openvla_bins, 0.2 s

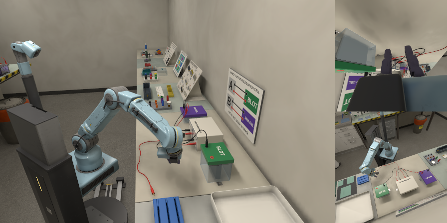R 44 228 989, 16 66 73, -97 -1 22, 28. Base. Camera 749, -2 -90 -44

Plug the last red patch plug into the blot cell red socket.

107 144 125 91 105 122 98 128 128 128
